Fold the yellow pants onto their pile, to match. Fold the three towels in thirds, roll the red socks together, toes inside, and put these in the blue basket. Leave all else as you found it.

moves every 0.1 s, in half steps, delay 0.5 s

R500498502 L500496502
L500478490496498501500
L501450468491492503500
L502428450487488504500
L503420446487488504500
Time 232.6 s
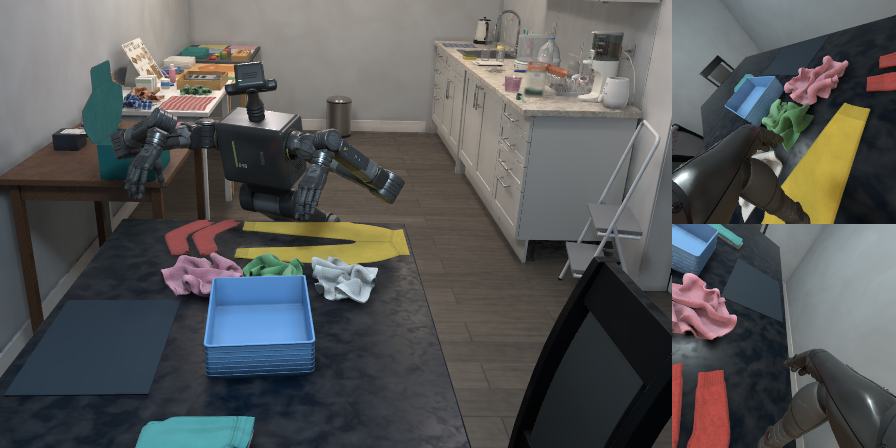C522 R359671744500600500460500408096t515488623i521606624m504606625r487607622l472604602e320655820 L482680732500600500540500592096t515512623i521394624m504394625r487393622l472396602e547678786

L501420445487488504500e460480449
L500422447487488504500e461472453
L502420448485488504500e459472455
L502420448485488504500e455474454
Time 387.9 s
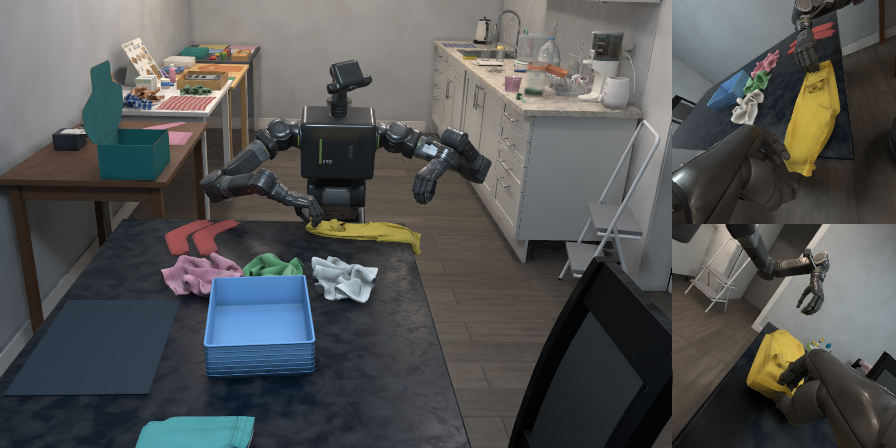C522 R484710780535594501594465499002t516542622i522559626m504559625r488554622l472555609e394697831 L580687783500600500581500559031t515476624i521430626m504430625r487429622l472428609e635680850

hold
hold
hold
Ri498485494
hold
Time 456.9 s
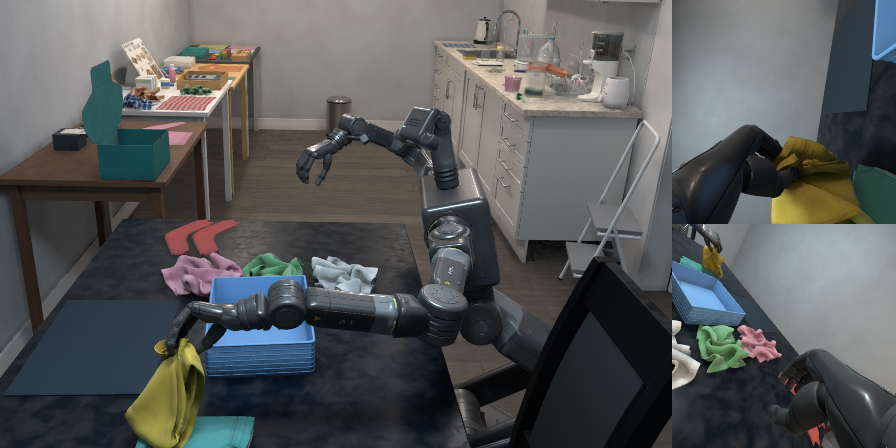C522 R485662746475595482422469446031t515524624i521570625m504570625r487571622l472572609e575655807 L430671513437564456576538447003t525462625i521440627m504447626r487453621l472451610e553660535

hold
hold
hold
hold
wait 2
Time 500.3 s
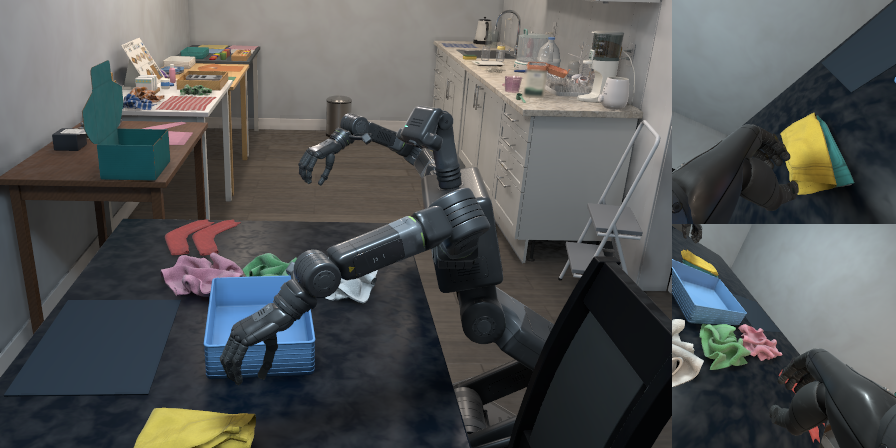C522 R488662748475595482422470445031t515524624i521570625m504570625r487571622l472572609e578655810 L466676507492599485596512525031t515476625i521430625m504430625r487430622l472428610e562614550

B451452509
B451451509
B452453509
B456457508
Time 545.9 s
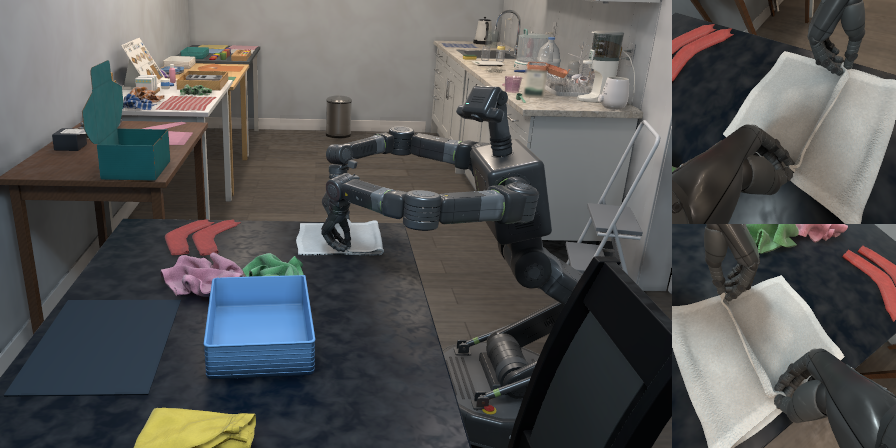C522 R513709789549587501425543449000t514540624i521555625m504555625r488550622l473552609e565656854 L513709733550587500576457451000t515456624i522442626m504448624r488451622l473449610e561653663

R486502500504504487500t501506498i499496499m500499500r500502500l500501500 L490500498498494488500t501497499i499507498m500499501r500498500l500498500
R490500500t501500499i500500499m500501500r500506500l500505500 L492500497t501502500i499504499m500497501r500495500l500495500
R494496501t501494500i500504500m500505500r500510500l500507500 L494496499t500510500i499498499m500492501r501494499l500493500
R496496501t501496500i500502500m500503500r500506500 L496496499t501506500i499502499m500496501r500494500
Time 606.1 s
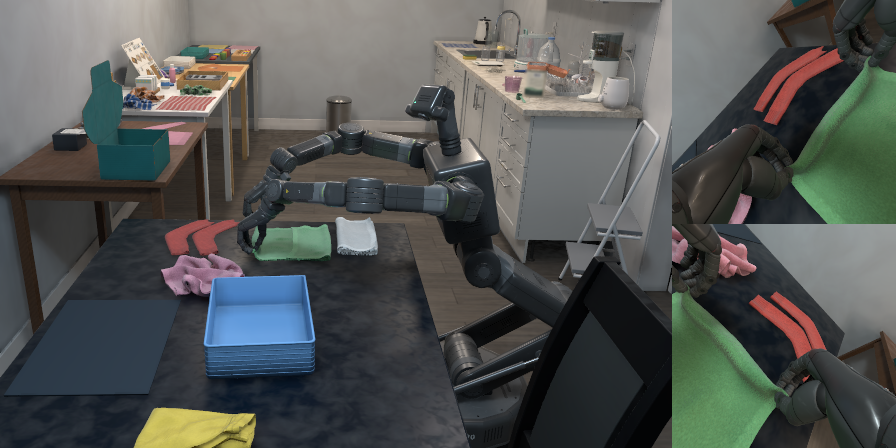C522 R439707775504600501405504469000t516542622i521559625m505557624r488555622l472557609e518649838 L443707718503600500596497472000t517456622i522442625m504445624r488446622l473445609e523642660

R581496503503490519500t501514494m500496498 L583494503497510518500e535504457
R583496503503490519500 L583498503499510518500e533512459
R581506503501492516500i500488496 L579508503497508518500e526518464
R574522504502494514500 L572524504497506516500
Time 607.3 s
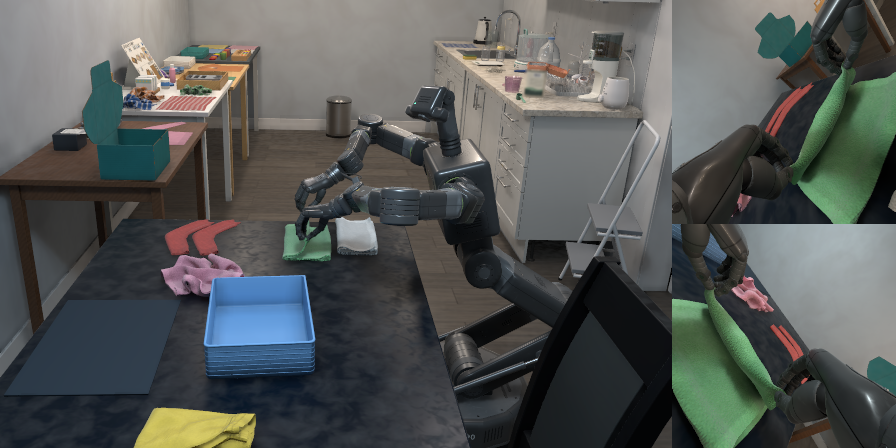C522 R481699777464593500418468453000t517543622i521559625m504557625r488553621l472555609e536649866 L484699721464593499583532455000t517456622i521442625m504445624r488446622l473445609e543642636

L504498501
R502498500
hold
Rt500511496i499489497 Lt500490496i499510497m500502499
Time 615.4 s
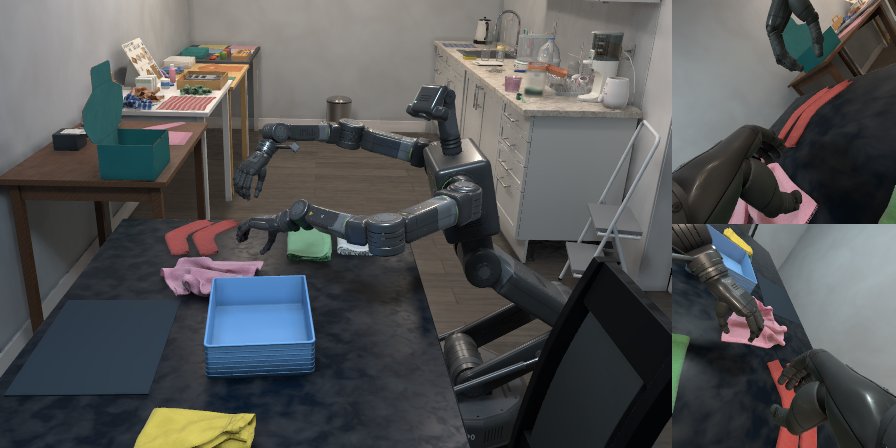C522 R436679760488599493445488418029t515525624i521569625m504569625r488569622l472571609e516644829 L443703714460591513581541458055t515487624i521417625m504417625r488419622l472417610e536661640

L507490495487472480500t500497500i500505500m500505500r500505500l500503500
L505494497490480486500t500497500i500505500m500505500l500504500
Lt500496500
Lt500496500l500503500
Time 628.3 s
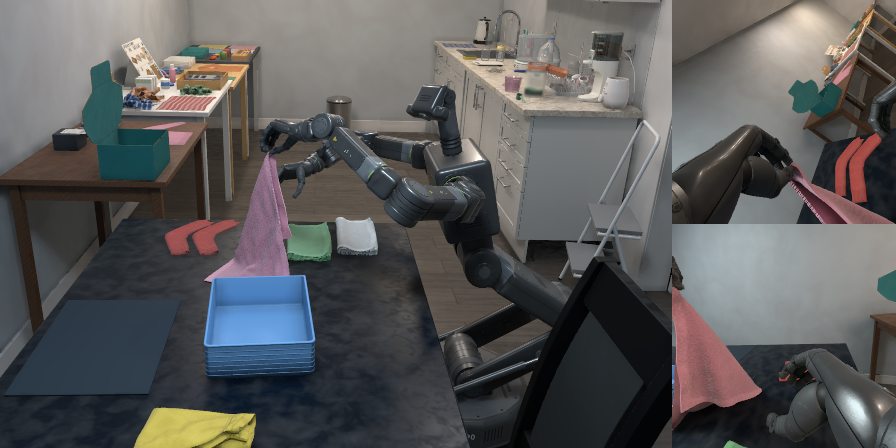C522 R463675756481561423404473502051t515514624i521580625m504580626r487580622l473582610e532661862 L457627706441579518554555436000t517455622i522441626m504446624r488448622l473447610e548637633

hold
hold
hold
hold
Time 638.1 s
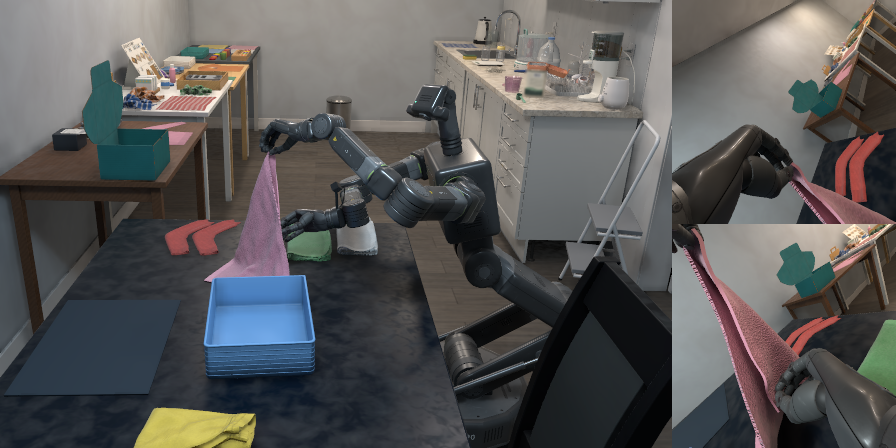C522 R465685696423534446443500582000t516546621i521556624m504557624r487555621l472557609e521680777 L457627706441579519554555436000t517455622i522441626m504446624r488448622l473447610e548637633

Rt500505500i500495500m500495500r500496500
Rt500505499i500494499m500495500
R506496503t500501500i500498500m500502500r500506500l500503500
R526496512t501492499i500506499m500508500r500512500l499514501
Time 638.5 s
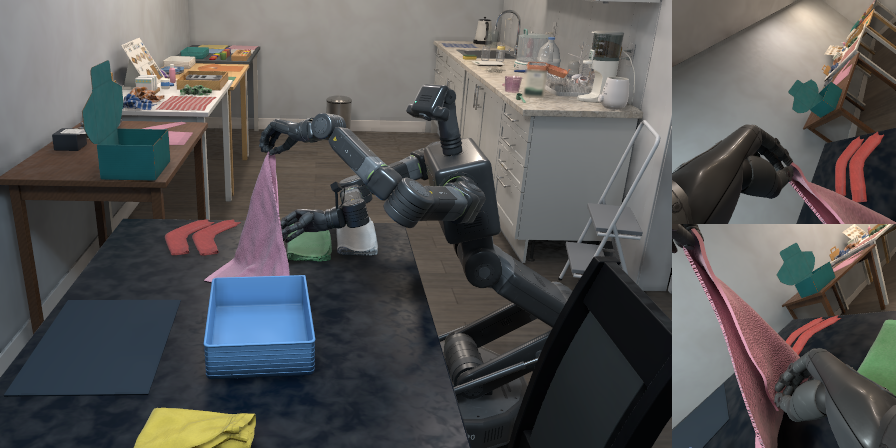C522 R465685696423534446443500582000t515542624i521556625m504555625r487552622l472554610e521680777 L457627706441579519554555436000t517455622i522441626m504446624r488448622l473447610e548637633

R551494522t501499499i500499499m500501499r500505500l500506500
R564494529t501495499i500505499m500504500r500506500l500505500
R566494531t500499500i500501500m501500500r501500500l501500499e495508519 L504494503
R553492535500496500500t500493500i500507500m500507500r500507500l501505499 L503492507500490500500
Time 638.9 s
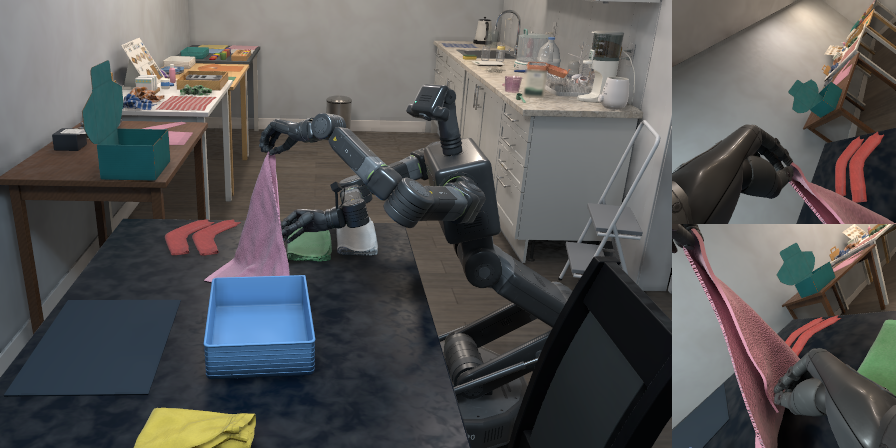C522 R465685696423534446443500582000t514543625i521553626m504551626r487547622l472549610e521680777 L457627706441579519554555436000t517455622i522441626m504446624r488448622l473447610e548637633

R536488538500492502500t500498500i500502500m500502500r500501500l501503500 L502488511500478500500
R526486541500490500500t500493500i500506500m500506500r500506500l500507500 L504486515500472500500
R526484541500490500500t500498500i500501500m500501500r500501500l500502500 L504484515500470500500
R524484540500490500500t500493500i500506500m500506500r500507500l500507500 L502484512500470500500
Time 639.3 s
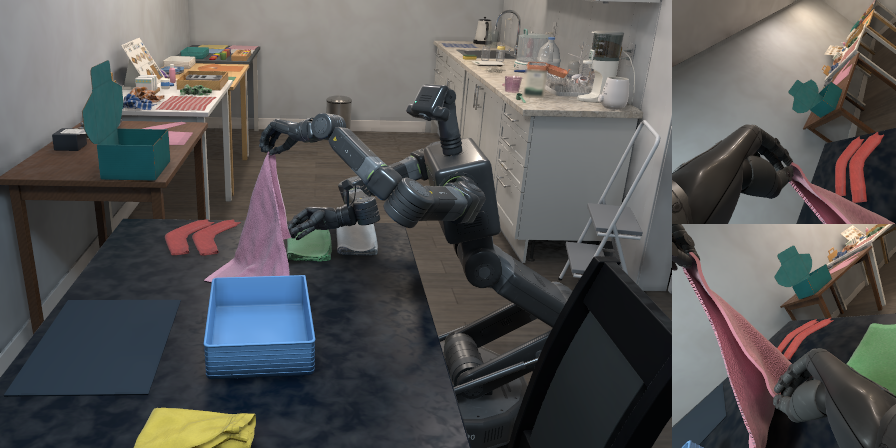C522 R475684700423534446443500582001t515539624i521555625m504555625r487556622l472557610e521682780 L457627706441579519554555436000t517455622i522441626m504446624r488448622l473447610e548637633

R524486540500490500500t500499500i500501500m500501500r500501500l500501500e490496547 L502484511500470500500
R524486540500490500500t500494500i500507500m500506500r500506500l500506500e492496547 L502486512502470500500
R526484541500488500500t500499500i500501500m500501500r500501500l500501500e497510544 L504484513502470500500t501486494
R526486541500488500500t500493500i500507500m500507500r500507500l500507500e503528541 L502486512500470500500
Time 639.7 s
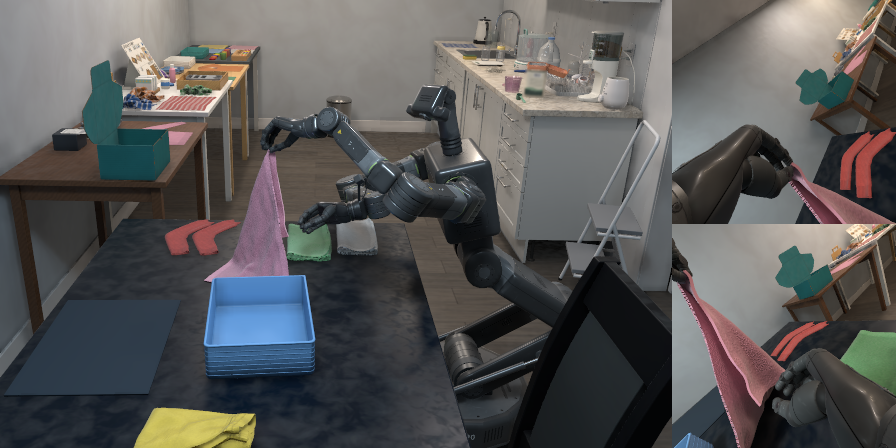C522 R482682708426534442438500579012t515533625i521560625m504560625r487561622l473563609e519683788 L457625707439579510562555445000t517455622i522441626m504446624r488448622l473447610e547634635

R524486540500490500500t500499500i500501500m500501500r500501500l500501500e508536540 L502484512500470500500
R516486537500490502500t500494500i500506500m500506500r500506500l500506500e508524540 L502484512500472502500i499514495m500501500r500501500
R508490536500490502500t500499500i500501500m500501500r500501500l500501500e504512547 L502486512502472502500
R502492537500490500500t500494500i500506500m500507500r500506500l500506500e502504553 L502490512502472500500
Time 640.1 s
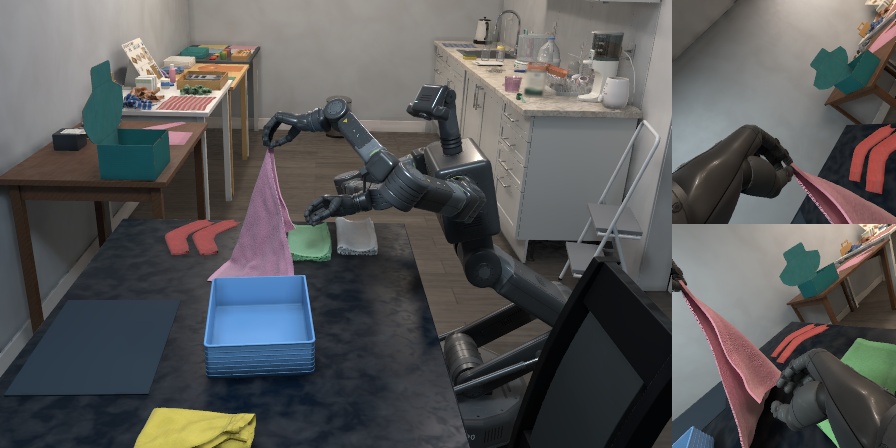C522 R487679715430534437433500574021t515529625i521565625m504565625r487565622l472567609e517683797 L457623709438579498572556459000t516455622i522441626m504448623r488448622l473447610e545629639

R500492535500490500500t500499500i500501500m500501500r500501500l500501500e502500553 L502490512500474500500l500501500
R502492535500488500500t500494500i500505500m500505500r500505500l500505500e503500555 L502490514500474500500m500502499
R502490535500488500500t500499500i500501500m500501500r500501500l500501500e505500556 L502490514500472500500
R502492537500490500500t500496500i500504500m500504500r500504500l500504500e507500556 L502488512502472502500
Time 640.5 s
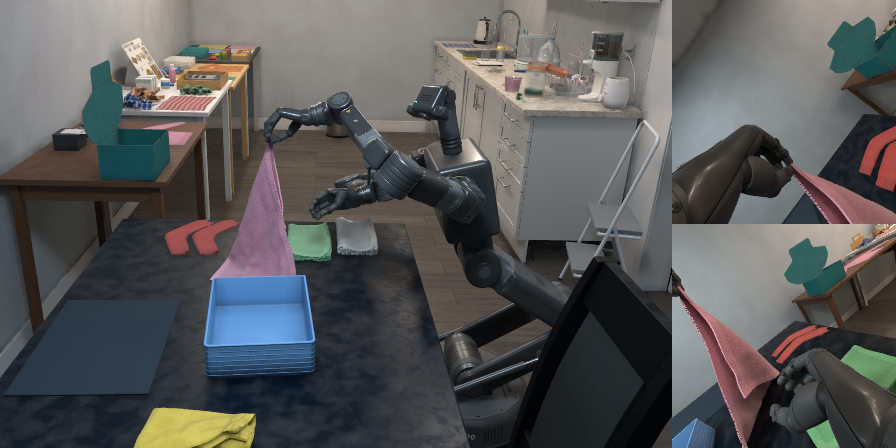C522 R491677722436534432427500569030t515524625i521569625m504569625r487570622l472572609e518688805 L457620710440579486579556475000t516455622i522441626m504448623r488449622l473447610e542623645

R502492537500490500500t500499500i500501500m500501500r500501500l500501500e509498556 L502486512502472502500
R502492535498490500500t500497500i500503500m500503500r500503500l500503500e511498557 L500488512500474500500
R502492535500488500500i500501500m500501500r500501500l500501500 L500490512500474500500
R502492535500488500500t500497500i500502500m500502500r500502500l500502500 L500490512502474500500
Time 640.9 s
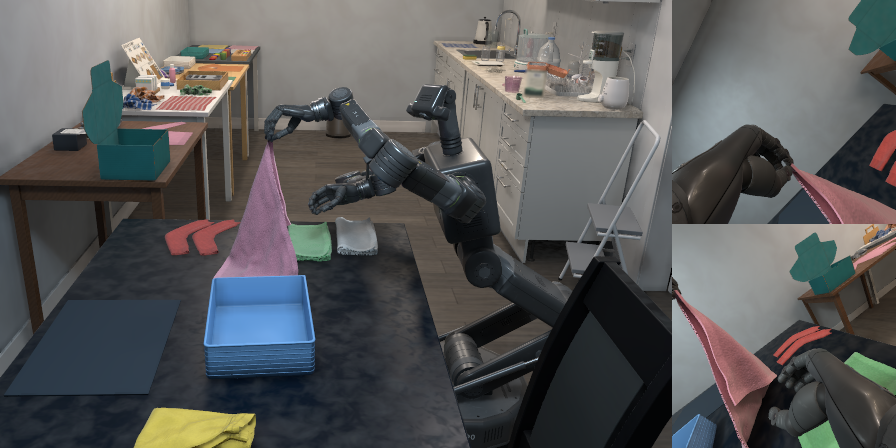C522 R491676729441534427422500563038t515520625i521573626m504573625r487574622l472576610e518688816 L457619712443579476582556491000t516454622i522442626m504448623r488449622l472447610e539618652

R502492535500490500500 L502490512502474502500
R502494523 L503492509500482502500
R502496511
hold
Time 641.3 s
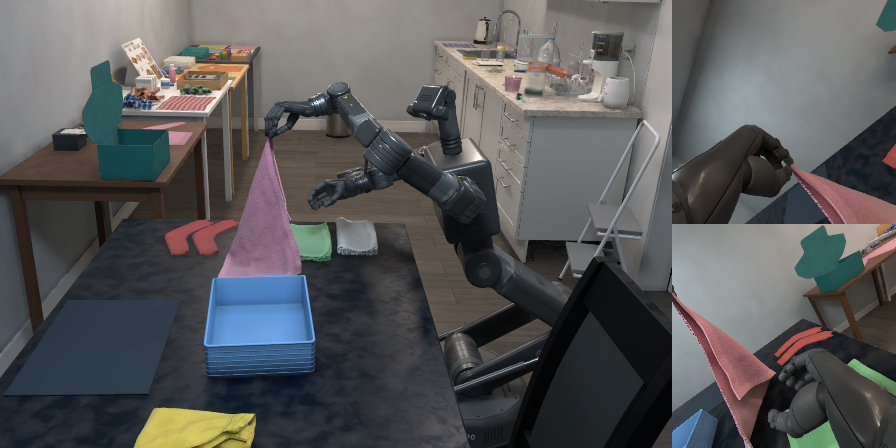C522 R491675736447534423418500557043t515518625i521576626m504576625r487577622l472579610e520688827 L457617714448579466582557507000t515454622i522442626m504449623r488449622l472448610e536614662

hold
hold
hold
hold
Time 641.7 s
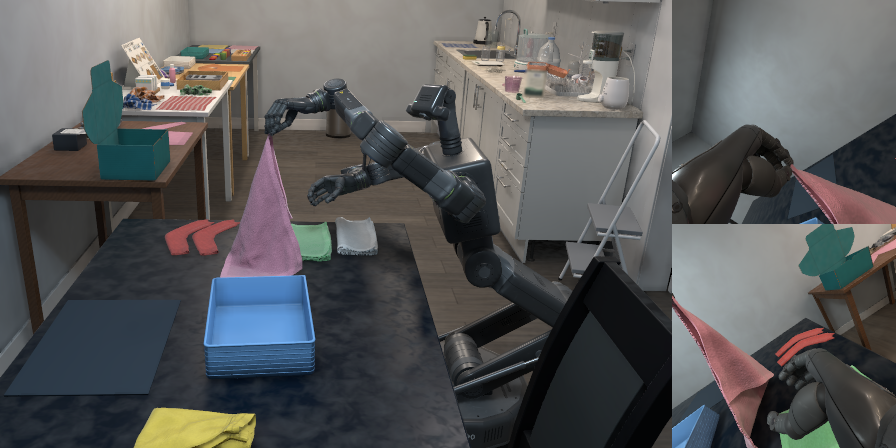C522 R491674742451534420415500552047t514516625i521577626m504578625r487578622l472580610e523688837 L457616716453579460580557519000t515453622i522442626m504449623r488449622l472448610e534611670

hold
hold
hold
hold
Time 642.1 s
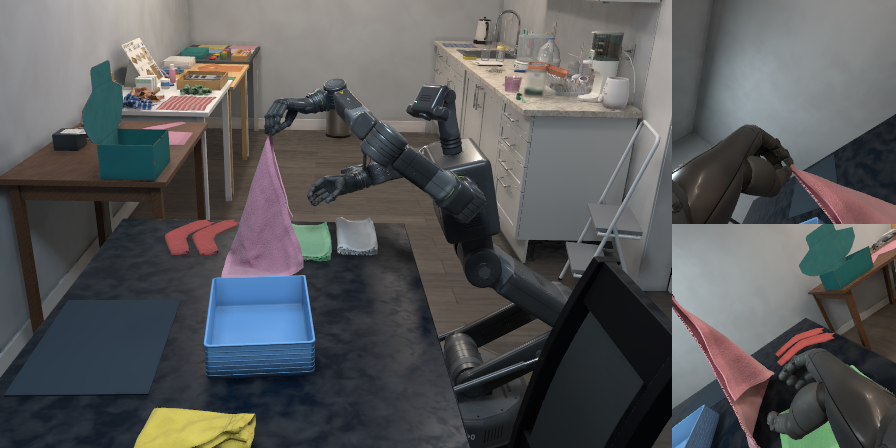C522 R492674741451534420415500552047t514516625i521577626m504578625r487578622l472580610e523688837 L457616715453579460580558519000t515453622i522442626m504449623r488449622l472448610e534611671

hold
hold
hold
hold
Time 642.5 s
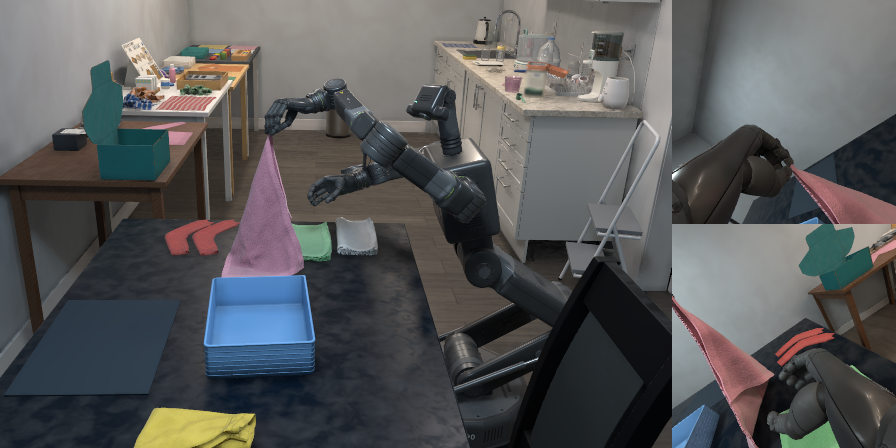C522 R491674741451534420415500552047t514516625i521577626m504578625r487578622l472580610e523688837 L457616716453579460580557519000t515453622i522442626m504449623r488449622l472448610e534611671

R505496509512492500500t501501500i500499500m500499500r500499500 L518502491502512498500e513502470
R509494518525484498500t501502500l500499500 L535506481503526494500
R510490524531482495500e503450545 L547508473503534494500
R513490522531482495500t500501500r500498500e504448539 L547508475503534494500
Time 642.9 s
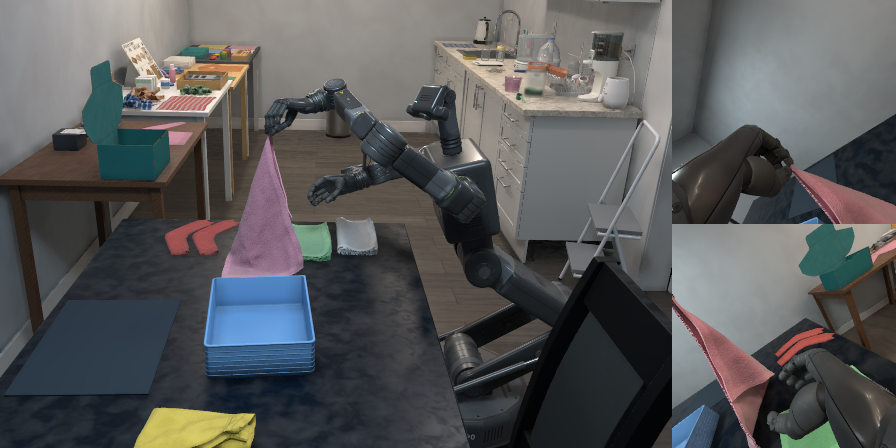C522 R491674741451534420415500552047t514516625i521577626m504578625r487578622l472580610e523688837 L457616716453579460580557519000t515453622i522442626m504449623r488449622l472448610e534611671

R510492524531482495500t500505499i500497499m500498499l500498500e506450537 L544510477503534494500
R511496522531482495500t500502500i500497500m500497500r500498500l500499500 L538514480503532494500
R509496520531484497500t500504500m500499500l500498500 L519534495503532494500
R512500516529484497500t500501500m500499500r500498500 L496556512503532492500
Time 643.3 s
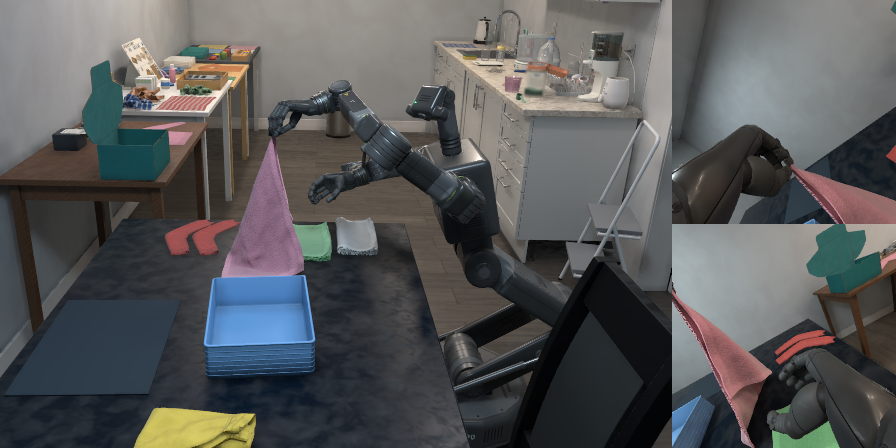C522 R492674744457543421411496546045t515517625i521577626m504577625r487577622l472579610e523685840 L461617714451580466582556511000t515453622i522442626m504449623r488449622l472448610e536611665

R512504516527484496500t500503500i500499500m500499500l500498500 L482570521501532492500t500508504i499501501m500499502r500503500l500503500
R508502511517490497500t500499500m500498500 L487546516501522494500t500505504i499503501m500502502r500500499l500502500
R505498505506496499500t500499500 Lt500504503i499505500r500499500l500499499
Lt501496499i499506498m500502500r500498500
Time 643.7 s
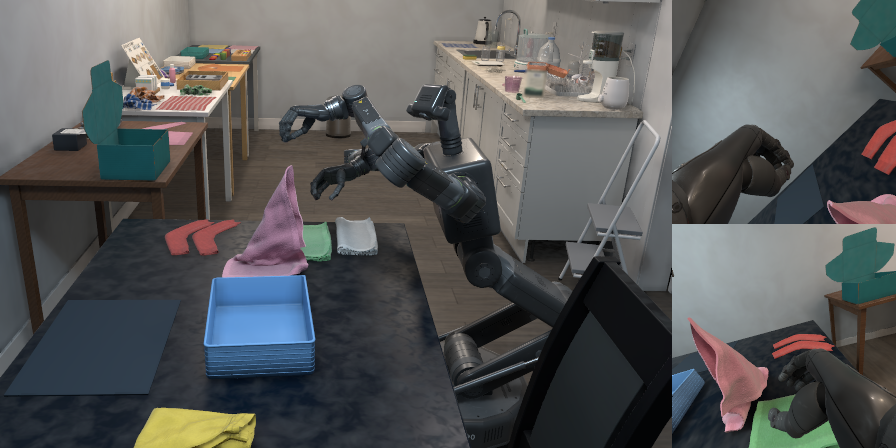C522 R495674748468561428406490534039t515520624i521574625m504575625r487575622l472578610e524675847 L469620710447582479584553492000t515452621i522445625m504448623r488449622l472448610e543617649

Lt501489496i499508497m500503498l500498500
L502498500t501497499i500504499m500501499
Lt501497499i500504499
L502498500
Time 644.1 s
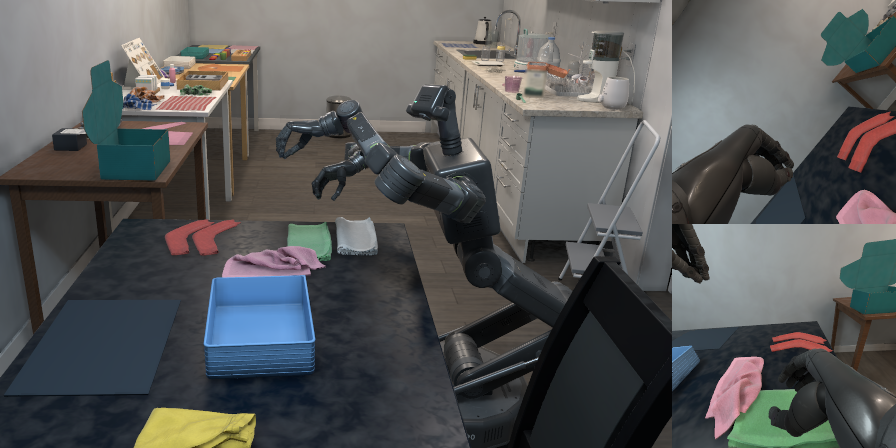C522 R496675751475572435404488524037t515521624i521573625m504573625r487574622l472576610e525670850 L466631713448585489584549478000t515457624i521446626m504448625r488451621l472450610e543626643

hold
hold
hold
hold
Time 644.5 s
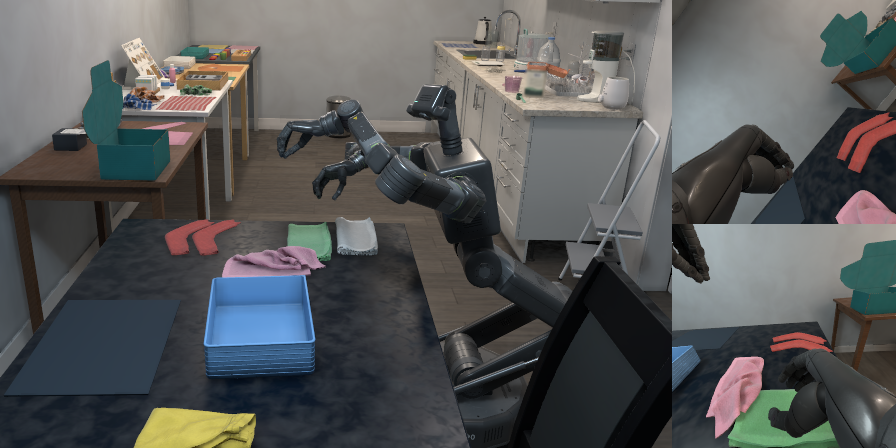C522 R497675751475572435404488524038t515520624i521573625m504573625r487574622l472576610e525670850 L466631713448585490584549478000t515456624i521447626m504449625r488449622l472447609e543626643

Lt500497499i500503499
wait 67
Lt500498499
hold
Lt500497499
hold
R499500492504496503500r500497500l500497500 L499502496498504500500
R494506473513490506500t500505500i500497500m500499500 L487516480497514495500t500501499i500500499m500499500r500498500l500498500
R487512453521482507500t500501500i500499500r500500499l501500500 L477528464495522491500t500505500i500497499m500496500r500496500l500496500
R485516443525480510500r500501500 L471534455496526489500t500509500i500491501m500492500r500492500l500493500
R485516441525480510500t500496500i500503500m500502500r500503500l500503500 L471534457496526489500t500506500i500496500m500495500r500496500l500495500
R487516443525480510500t500497500e477482452 L472534459496526489500t500507500i499495500m500494500r500494500l500494500
R487516445525478510500t500496500i500504500m500504500r500504500l500503500e479478452 L474534459495526491500r500496500l500495500
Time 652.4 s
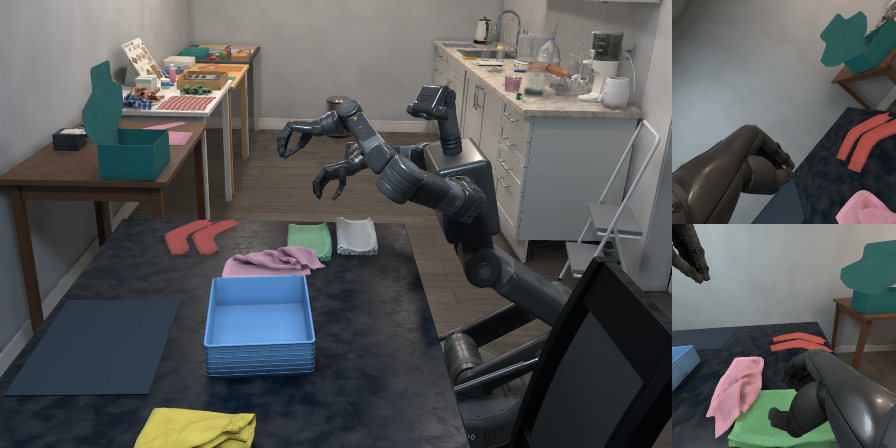C522 R497675751475572436404487523038t515520624i521573625m504573625r487573622l472575610e524670850 L466631713448585490584549477000t514457624i522447626m504449625r488449622l472447609e543626643

R487516445525478510500i500502500r500503500e481480452 L474534459495526491500t501505501i499496500m500495501r500494500l500495500
R487518445525480510500t500497500i500503500m500503500r500504500l500504500e482484448 L472534459496526489500i500496500m500496501l500496500
R485516443525480510500m500502500e484482447 L472532461496528489500t501504500i500496500m500496500r500496500l500496500
R485518443523478510500t500498500i500502500m500502500r500502500e486486447 L472538463493528491500t500503500i500497500m500496500r500497500l500496500
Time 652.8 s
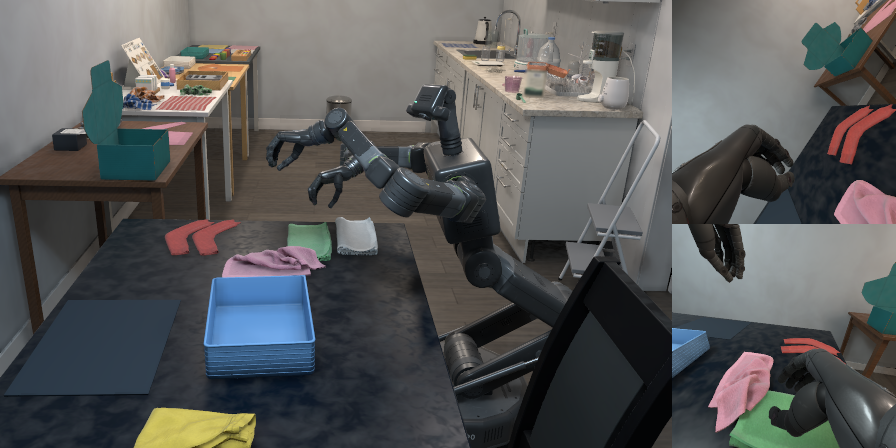C522 R494678740478580445403479508036t515521624i521572625m504572625r487573622l473575610e519668841 L461638705453588495582542462007t514463624i522441626m504443625r488443622l473441609e545633637

R482524436521474509500t500498500e489492445 L469550465493526493500i500497500r500497500
R481532432519472507500t500498500i500502500m500502500r500501500l500501500e491498444 L465560466491526492500t500503500m500497500r500497500l500497500
R477534427519472507500m500501500e492498440 L463564468491526492500t500502500i500498500
R477532429517472507500t500498500m500501500r500502500l500502500e494498438 L465564468491526492500t500503500i500498500m500498500r500498500l500498500
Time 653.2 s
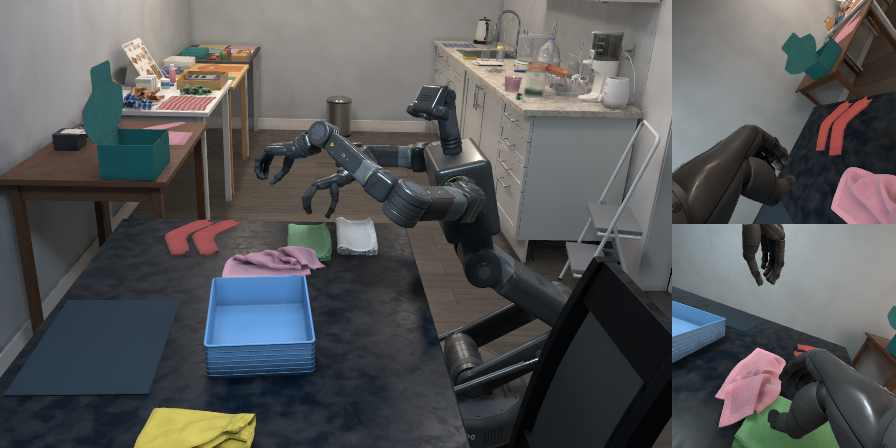C522 R491682729480588457404473489043t515518624i521576625m504576625r487577622l473579610e515663831 L455645697459591501577535446016t515469624i521438626m504438626r488437622l472436609e547638634

R479532430517472507500t500499500m500501500e496498437 L465566468491526492500
R479532430517472507500t500499500i500501500e499496433 L465564468491528492500t500502500i500498500m500498500r500498500l500498500
R479534428519472507500t500499500m500501500 L465564468491528492500
R480534436517474507500 L468562471493526495500
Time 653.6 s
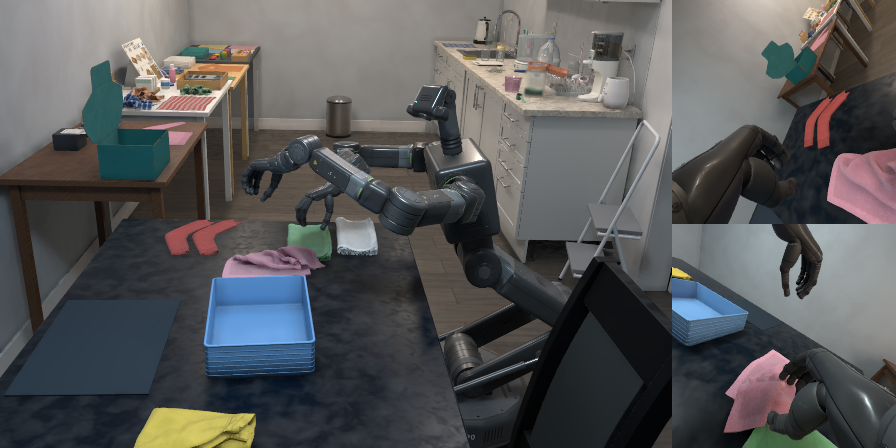C522 R487688717481593467410470468048t515515624i521578625m504578625r487579622l472581610e513661819 L449656689465594504567528431023t515472624i521434626m504434626r488434622l472432609e544644634

R487532455512480504500 L477556480493522495500
R492534474506486501500 L484548485493520495500
R495534483504488499500 L489544490493518495500
R496532485502490498500 L491540492495516495500
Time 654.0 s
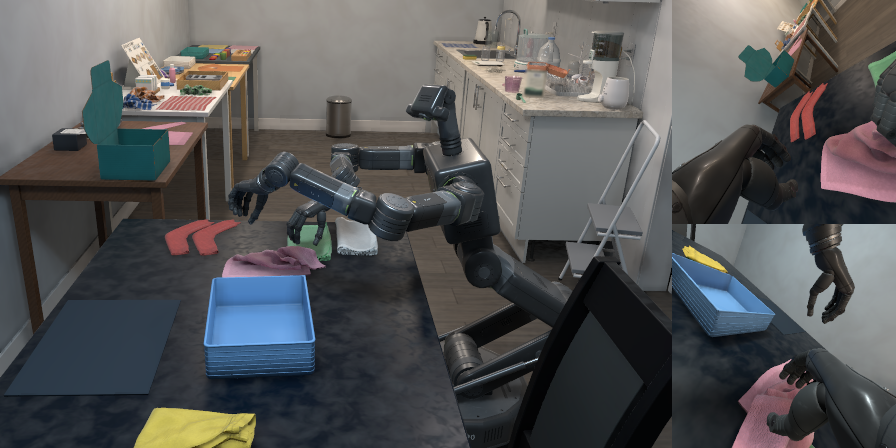C522 R482695702483596476419472448050t515514624i521579625m504580625r487580622l472583610e512660807 L441669682472596504555520419027t515474624i521432626m504432625r488431622l472430609e537649639

R499526492 L496528497496510497500
R502522498 L502514500
R502520502500500502500 L504508501498500500500
R505516497e503506492 L504508501
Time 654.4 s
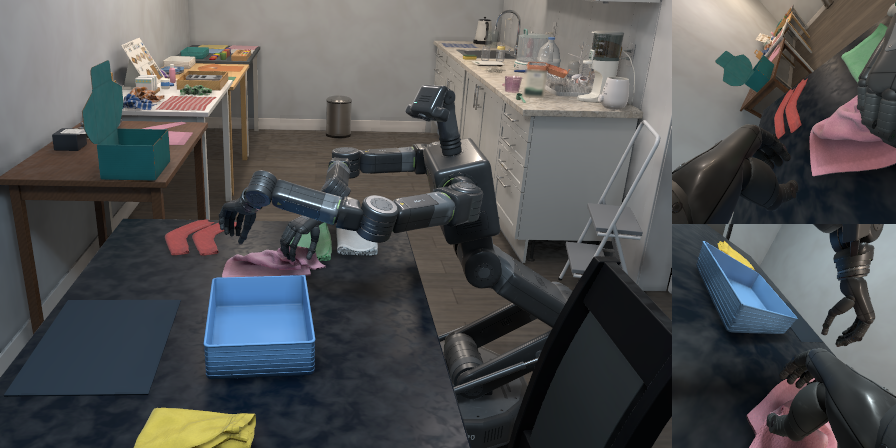C522 R479703692483597483429476434051t515514624i521580625m504580625r487580622l472583610e513662796 L436682677477597504541514410029t515475624i521431626m504431625r488430622l472429609e529653648

R510510487 L504506503
R516500478 L504502503
R518500475t501500500 L504500501
R518498475 L502502498
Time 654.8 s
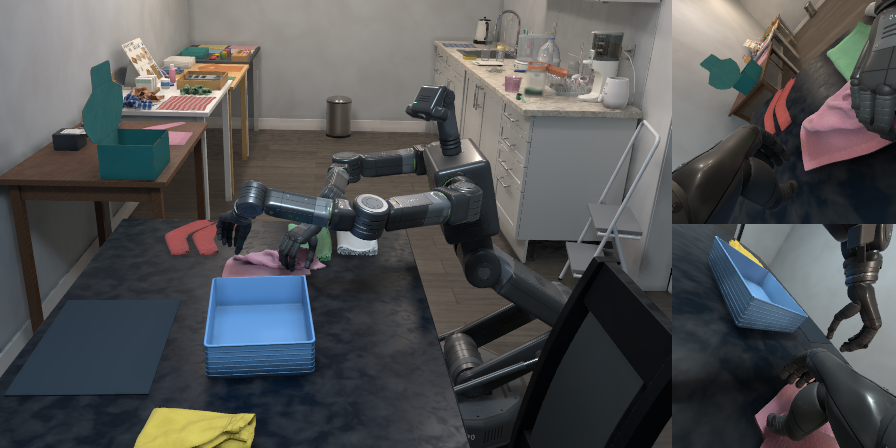C522 R478709690485598484432478430051t515513624i521580625m504580625r487580622l472583610e514665794 L434688676479598504534511407029t515475624i521431626m504431625r488430622l472429609e525655654

R518498475
R520498475 L504502501
R518498475t502499500
R518498475 L504500501
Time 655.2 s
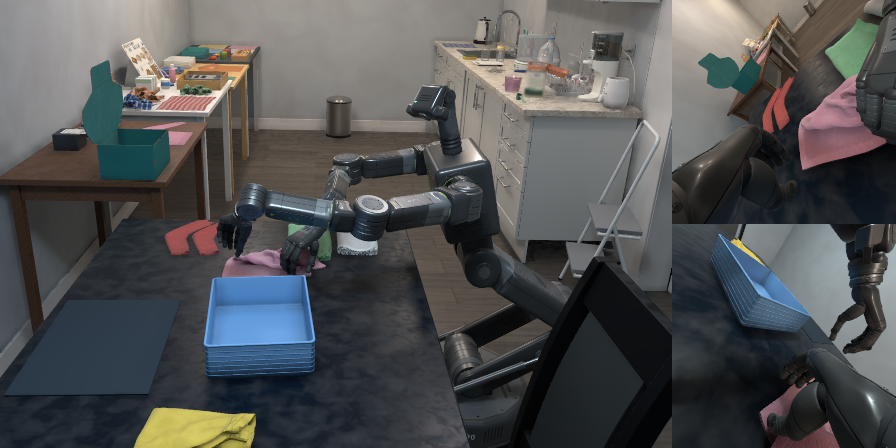C522 R479712688484597484432477430051t514514624i521580625m504580625r487580622l472583610e514666792 L434690676480598503534510407029t515475624i521431626m504431625r488430622l472429609e526656654

R518498475 L502500500
R518498475t502499501 L502502500
R518498475 L504502501
R516498478 L504500501
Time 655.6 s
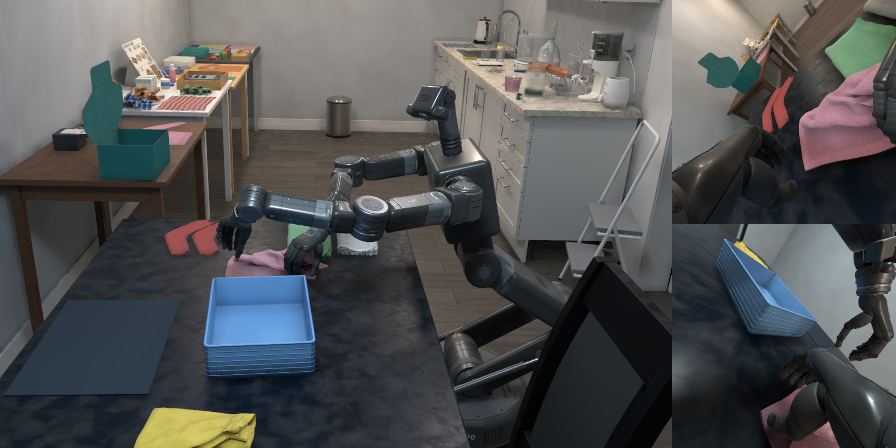C522 R483712682484597484432478430051t514514624i521580625m504580625r487580622l472583610e516666786 L434691675480598503534510407029t515475624i521431626m504431625r488430622l472429609e526656654

Re505496485
hold
hold
R502500502t502499500
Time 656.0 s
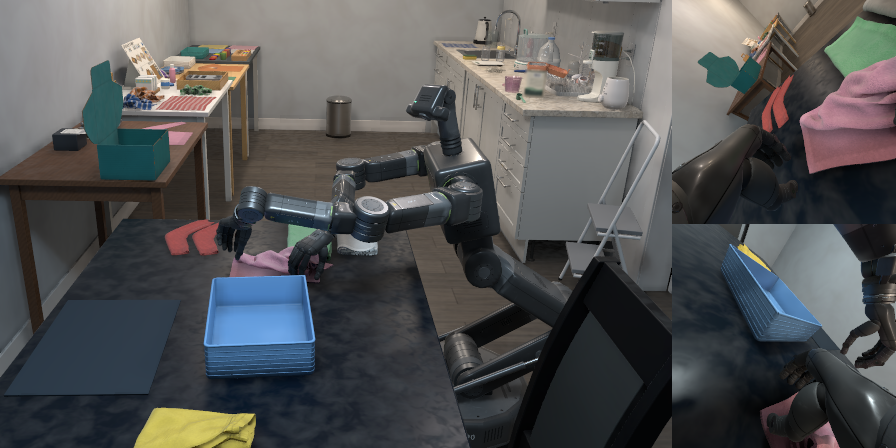C522 R486712677484597484432478430052t515513624i521580625m504580625r487580622l472583610e517667781 L434692675480598503534510407029t515475624i521431626m504431625r488430622l472429609e525656654

hold
hold
hold
Rt502499499
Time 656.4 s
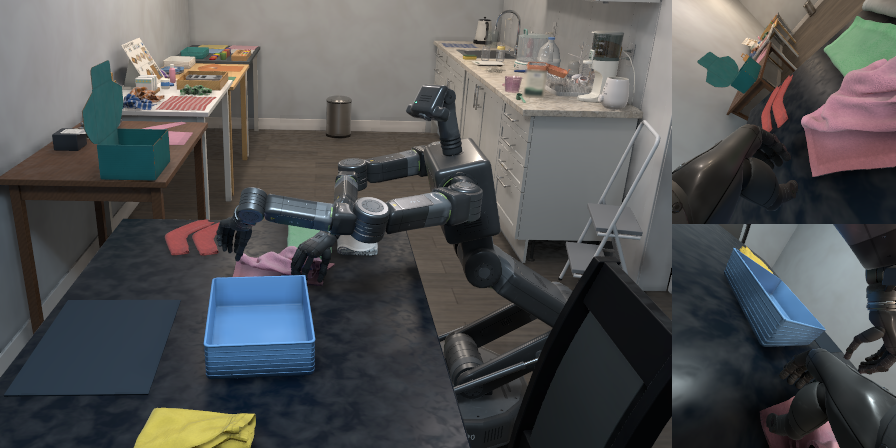C522 R488711674484597484432478430052t515513625i521580625m504580625r487580622l472583610e518666778 L434692674480598503534510407029t515475624i521431626m504431625r488430622l472429609e526657653

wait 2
R505488505500504498500t500501500i500499500r500497500l500497500 L507508507
R509478508502508498500t500506500i500497500m500498500r500494500l500494500 L510518512500500498500
R511472510502512498500t499502501i500498500r500498500l500500499 L512524514499500496500
R511472510504512499500t499505501i500495500m500495500r500495500l500497500 L510522514e500506500
R509470509505512497500t500504500i500495500m500495500l500497500 L510524516498500498500
R511472510503510496500m500495500 L508522513500500498500
R507484507502508498500t500505499m500499500 L507514509500500498500
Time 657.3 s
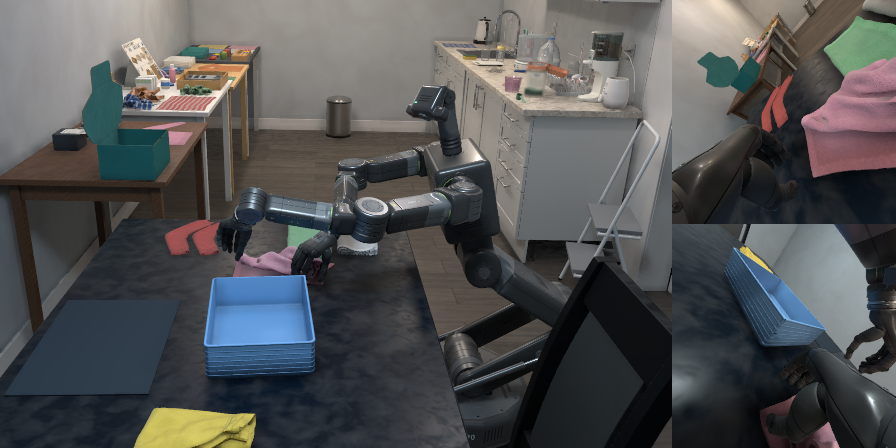C522 R488711674485598484431478431052t516513624i521580625m504580625r487580622l472582610e518666778 L435693675479598503534510407029t515475624i521431626m504431625r488430622l472429609e526657653

Rt500510498i499495499m500497499
Rt499500500i500499500m500499500
Rt500504500i500496500m500497500
Rt500495501i500502500m500500501
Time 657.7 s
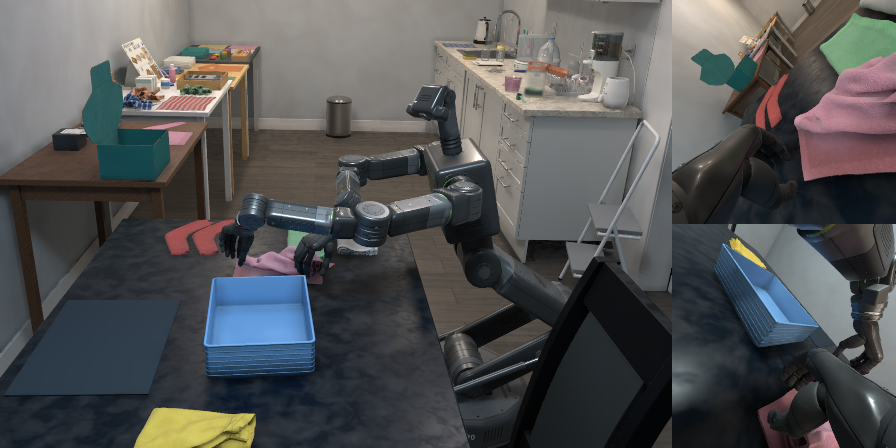C522 R490706676485598488426481436042t515518625i521575625m504576625r487574622l472578609e518662777 L436698677482598503535509407029t515475624i521431626m504431625r488430622l472429609e527659651

R501496504i500502500 L503496507 B500500501
R500496512m500501500 L502498514 B501502503
R498498522500502500500 L500498526500502500500 B502504507
R497498530500504500500 L498498538500506500500 B504505510
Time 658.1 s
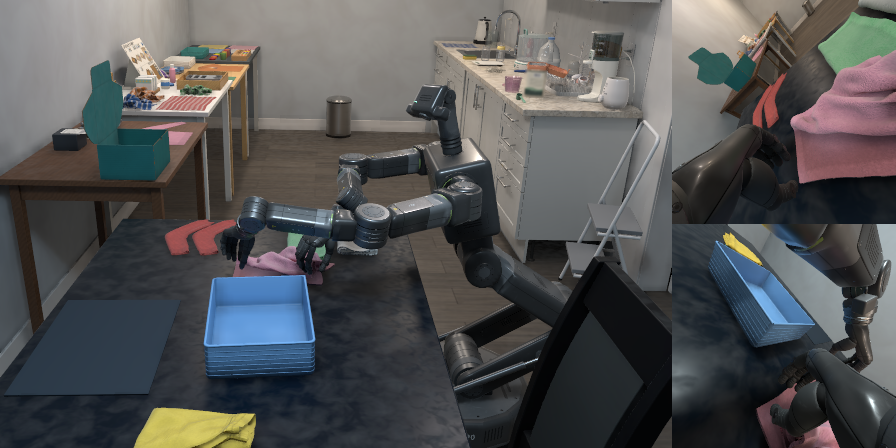C522 R490704676486598490423482438031t515526623i521570625m504572625r487573622l472576609e519661777 L437700678483598503535509407029t515475624i521431626m504431625r488430622l472429609e527660651

R498500538500506498500 L498498550500506500500 B505507513
R496498550500508500500 L498496562500506500500 B506508516
R495498556500508500500e485496544 L499496571500508500500 B506510519
R496496560500508500500e484494550 L498496577500510500500 B507511521
